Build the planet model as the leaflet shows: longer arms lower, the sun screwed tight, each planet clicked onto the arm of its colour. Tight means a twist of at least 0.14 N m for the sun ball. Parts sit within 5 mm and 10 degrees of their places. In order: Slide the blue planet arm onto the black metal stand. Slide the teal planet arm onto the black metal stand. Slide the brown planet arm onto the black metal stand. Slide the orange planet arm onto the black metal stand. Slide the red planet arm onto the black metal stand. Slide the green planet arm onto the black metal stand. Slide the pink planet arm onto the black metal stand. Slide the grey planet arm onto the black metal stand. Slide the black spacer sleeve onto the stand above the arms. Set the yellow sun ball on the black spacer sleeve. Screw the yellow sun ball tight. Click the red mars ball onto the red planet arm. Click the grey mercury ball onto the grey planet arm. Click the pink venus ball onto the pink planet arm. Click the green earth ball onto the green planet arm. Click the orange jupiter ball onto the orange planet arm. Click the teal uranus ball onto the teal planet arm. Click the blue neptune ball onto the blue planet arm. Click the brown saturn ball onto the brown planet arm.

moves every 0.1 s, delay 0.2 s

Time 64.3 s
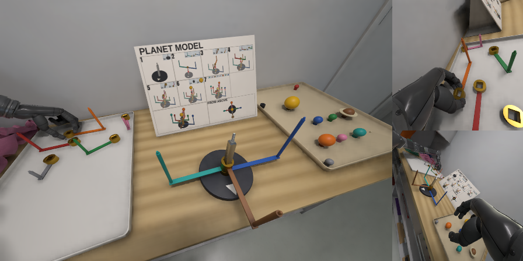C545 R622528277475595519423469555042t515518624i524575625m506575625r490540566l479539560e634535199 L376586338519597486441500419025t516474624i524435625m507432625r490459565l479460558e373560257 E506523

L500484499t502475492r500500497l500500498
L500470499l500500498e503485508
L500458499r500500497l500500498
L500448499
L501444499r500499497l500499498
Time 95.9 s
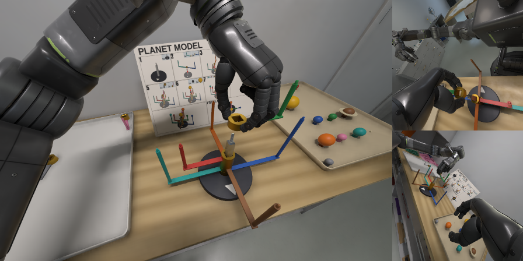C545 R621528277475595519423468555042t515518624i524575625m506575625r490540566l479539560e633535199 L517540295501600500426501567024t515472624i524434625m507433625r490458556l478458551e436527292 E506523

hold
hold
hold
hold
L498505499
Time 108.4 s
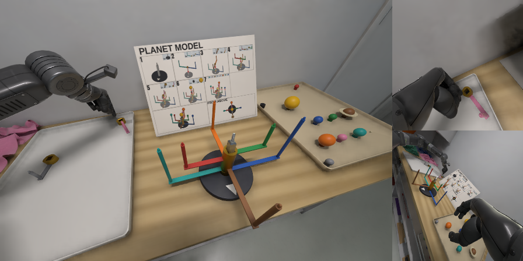C545 R622528277475595519423469555042t515518624i524575625m506575625r490540566l479539560e634535199 L418574351506600503541500409000t521456580i517454624m506456575r490460566l478461560e378535262 E506523

L501480496i500498501
L500489498i500498501
hold
L499499499i499499500
hold
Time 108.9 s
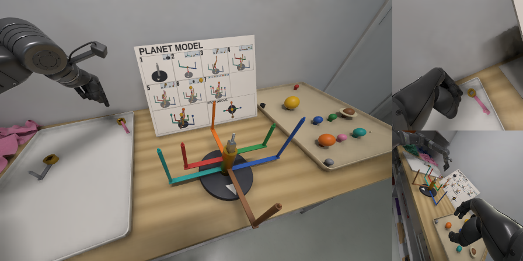C545 R622528277475595519423469555042t515518624i524575625m506575625r490540566l479539560e634535199 L419563349506600503541500409000t521456580i518454624m506456575r490460566l478461560e379532262 E506523

hold
Lt500499502i499495502
Lt499500515i498480505m499499511
Lt497516537i499462505m499487533
Lt494545541i504452501m499457547
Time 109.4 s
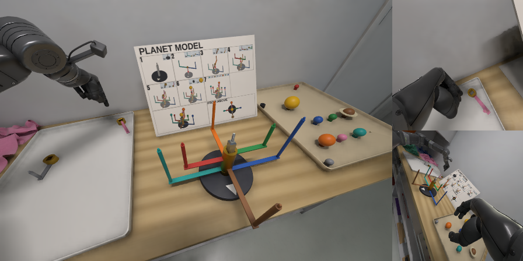C545 R622528277475595519423469555042t515518624i524575625m506575625r490540566l479539560e634535199 L419562349506600503541500409000t521456581i517454624m506456575r490460566l478461560e379532262 E506523

Lt495554525m501443536l501500500
Lt497539506i504477496m501458516
Lt499518497i504487496m501475501
hold
Li502497499
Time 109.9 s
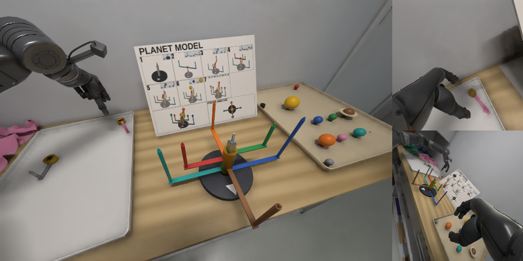C545 R622528277475595519423469555042t515518624i524575625m506575625r490540566l479539560e634535199 L419562349506600503541500409089t515507625i520402626m506404626r490460566l478461560e379532262 E506523

Li501499500m500498500
hold
hold
hold
L500491499t500491501i500507501m500504500
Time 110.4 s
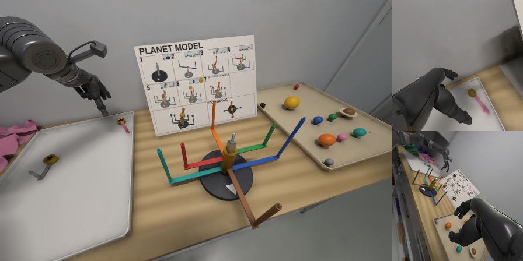C545 R622528277475595519423469555042t515518624i524575625m506575625r490540566l479539560e634535199 L419562349506600503541500409096t515512623i524394624m506394625r490460566l479461560e379532262 E506523

L499481499t500485501i500513501m500510500
L500468499t500484501i500514501m500512500e507485502
L499458499t500486500i500512500m500512500
L499451499500499500500t500486500i500512500m500512500
L499450500500497500500t500487500i500511500m500512500
L500460502499487501500t500494500i500511500m500512500
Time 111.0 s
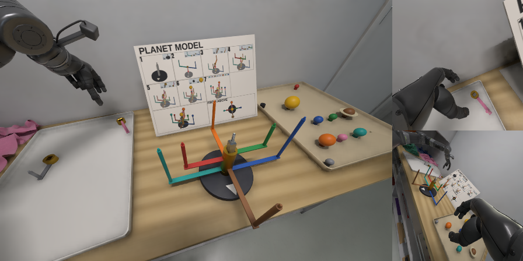C545 R622528277475595519423469555042t515518624i524575625m506575625r490540566l479539560e634535199 L419552349506600503541500409072t515495624i524410626m506406625r490460566l479461560e381527262 E506523

L501474504499475502500t500497500i500505500m500510500e528475515
L502487506498468502500t500498500i500504500m500505500
L501495506498467502500t500499500m501500500
L500501506498466502500t501491499i500506499m500503499r500500498l500500499
L500505506498466502500t500499500i500501500m500501500r500499500l501500500
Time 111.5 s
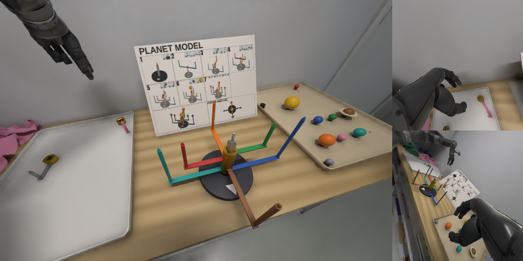C545 R622528277475595519423469555042t515518624i524575625m506575625r490540566l479539560e633535199 L419535350504600503565499424045t515483624i524423626m506423625r490460566l479461560e392516268 E506523

L500516506498468502500t500492499i500504499m500506499r500500499l500500499e533497520
L500529505498472502500t499503501i500497501m500500501r500500501l500500501e526501516
L499539503499480501500i500498500e513508513
L499544501499489500500e502511508
L498547499t500502500i500499500e494511503
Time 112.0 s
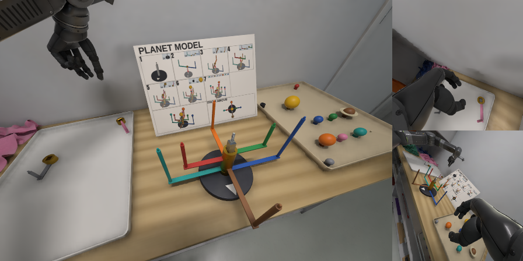C545 R622528277475595518423469555042t515518624i524575625m506575625r490540566l479539560e633535199 L419541353500600500595500470035t515477624i524428625m506426625r490460565l478461559e407513278 E506523

L499546499500499500500e491513501
L499544498e491516503
L500543499e494518506
L499533499
L500521499
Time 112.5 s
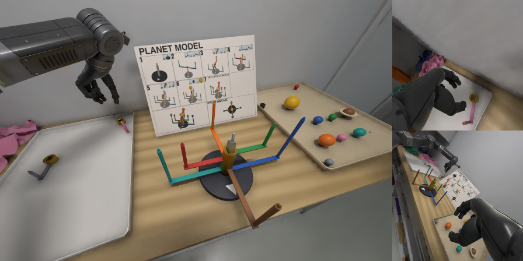C545 R622528277475595519423469555042t515518624i524575625m506575625r490540566l479539560e633535199 L419564354500600500598500480042t515482625i524425625m506425626r490460566l478461560e405519280 E506523

L499510499
hold
hold
L499499499
hold
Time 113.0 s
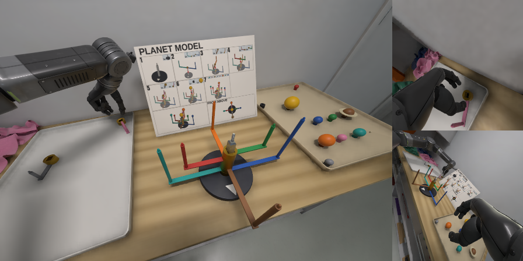C545 R622529277475595519423469555042t515518624i524575625m506575625r490540566l479539560e633536199 L420575354500600500598500480042t515482624i524425625m506425626r490460566l478461560e403524281 E506523

hold
L499507499
L499516500
L499524500
L499524499
L499519499501500499500
L499512499
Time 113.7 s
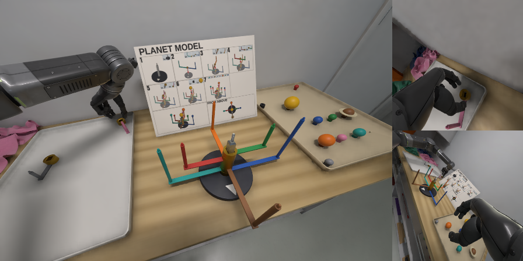C545 R622529277475595519423469555042t515518624i524575625m506575625r490540566l479539560e633535199 L419580354500600500598500480042t515482624i524425625m506425626r490460566l478461560e402527282 E506523

L499505499
hold
hold
hold
Lt500494500i500505500m500506500
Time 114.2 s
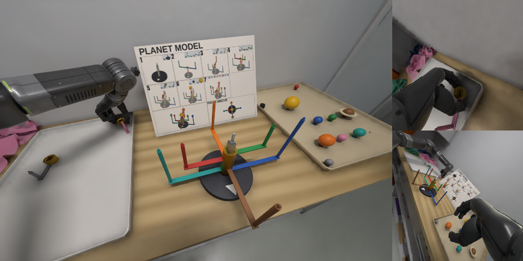C545 R622529277475595519423469555042t515518624i524575625m506575625r490540566l479539560e633535199 L419586354500600500598500480042t515482624i524425625m506425626r490460566l478461560e401530282 E506523

hold
Li500505500m500506500
Lt500495500i500505500m500506500
Lt500496500i500505500m500506500
Lt500495500i500506500m500506500
Lt501495499i500502499m500503499l501500499
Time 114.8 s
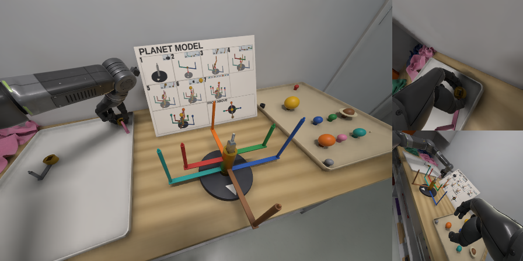C545 R622529277475595519423469555042t515518624i524575625m506575625r490540566l479539560e633535199 L419586354500600500598500480028t515475625i524432626m506432626r490460566l478461560e401530282 E506523

Lt501485496i499506498m500506497r500500498l501499498
Lt502476492i498510497m500511495r500500497l501500497
Lt503474491i498512497m499513495r500500497
L499495499t502474491i498513496m499514494r500500497l500500497e502495499
L499488499i498514496r500500497
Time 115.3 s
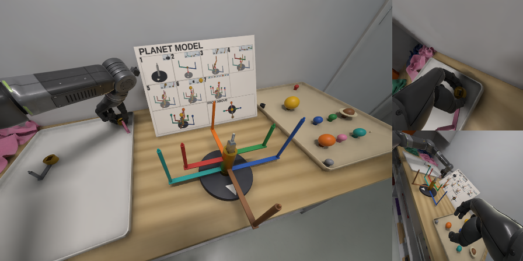C545 R622529277475595519423469555042t515518624i524575625m506575625r490540566l479539560e633535199 L419586354500600500598500480024t515473624i524433625m506434626r490460564l479461558e401530282 E506523

L499475500r500500497l501499498
L499462499r500500497l501499498
L499450499
L499442499m500513495r500499497l500500498e510477495
L499439499e515475497
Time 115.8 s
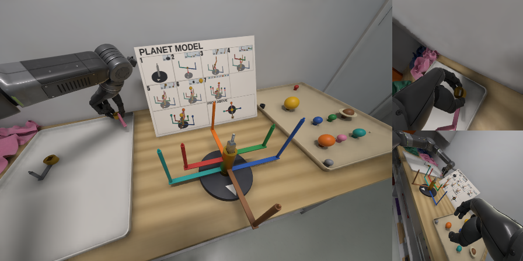C545 R622529277475595519423469555042t515518624i524575625m506575625r490540566l479539560e633536199 L419576354501600500598500480024t515472624i524433625m505434625r490460560l479460554e402526281 E506523

L499438499l500499498e517476497
L499439499e520477498
L499439499r499499499l500499499e524477498
L504443495500506500500
L514452490500516500500
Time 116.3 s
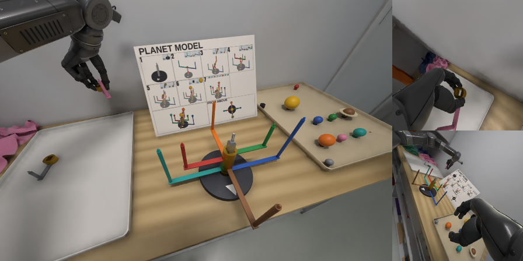C545 R622528277475595519423469555042t515518624i524575625m506575625r490540566l479539560e633535199 L419545354501600500598499480024t515472624i524433625m506434625r490459557l479459552e409514279 E506523

L523468484500525501500r500498499
L528485481500531501500
L531497479500535500500e475498483
L533501479500536499500e476501485
L534500479500536499500e479503487
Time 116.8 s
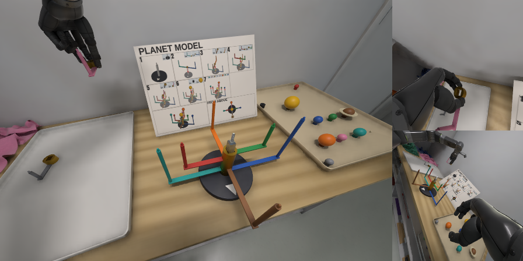C545 R622528277475595519423468555042t515518624i524575625m506575625r490540566l479539560e633535199 L429529348499600500584500446024t515472624i524433625m506434625r490457556l478459551e409505273 E506523

L534499479500536499500e482505491
L534500478500536499500e484506492
L533500478500536499500e486507494
L533501478500536500500e488513501
L532500479499536500500e491517506
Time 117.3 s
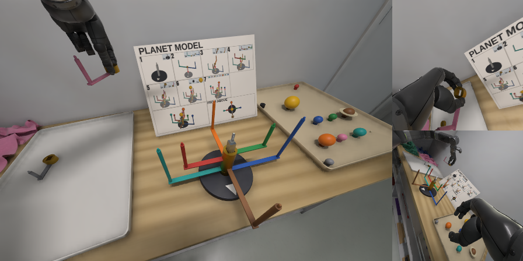C545 R622528277475595519423468555042t515518624i524575625m506575625r490540566l479539560e633535199 L447529337500600500537500407024t515472624i524433625m506434625r490457556l478459551e398507267 E506523

L533501479499536499500e494514506
L533501480499536499500
L533499480500535499500
L533500478500536499500t501475491
L533500478500536499500
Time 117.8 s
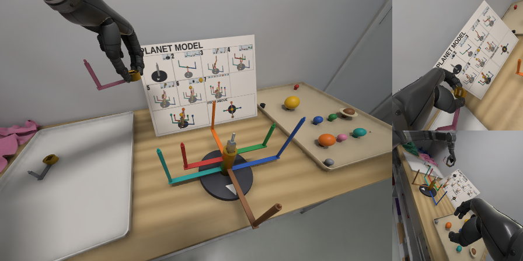C545 R622528277475595519423469555042t515518624i524575625m506575625r490540566l479539560e633535199 L463530327499600500475500403024t515472624i524433625m506434625r490457556l478459551e394513268 E506523

L533501479500536500500
L533501480500536500500e512505513
L533500479499536500500
L533499479499535500500
L533500479500536499500
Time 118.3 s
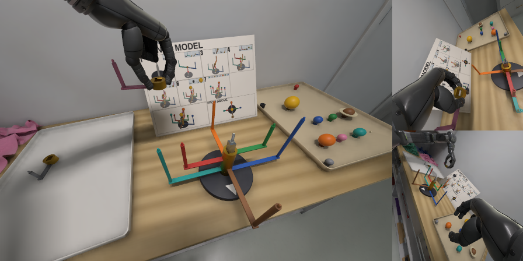C545 R622528277475595518423469555042t515518624i524575625m506575625r490540566l479539560e633535199 L480531317499600501423500436024t514472624i524434625m506434625r490457556l478459551e397517273 E506523

L534501478500536499500
L533501478500536500500e531506520
L533500479500536500500e535504519
L533500479500536500500e538505518
L534500478500536500500e544505518
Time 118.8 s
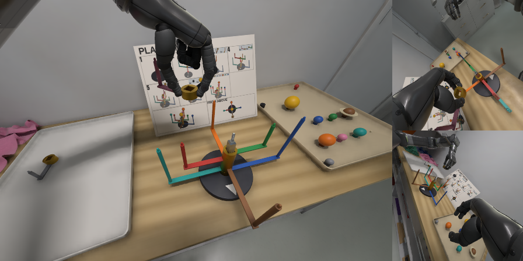C545 R622528277475595518423469555042t515518624i524575625m506575625r490540566l479539560e633535199 L497531306499600501400499493024t514472624i524434625m506434625r490457556l478459551e409520282 E506523

L533501479500535500500e548505516
L530506481500533500500e545507513
L525517483500527500500e535513511
L516524488500519500500e520515508
L507523494
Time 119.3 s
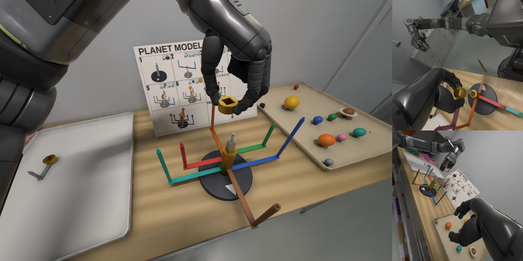C545 R622528277475595519423469555042t515518624i524575625m506575625r490540566l479539560e633535199 L514533296500600501414499551024t514472624i524434625m506434625r490457556l478459551e429522290 E506523

L500515498
L498507499
hold
hold
hold
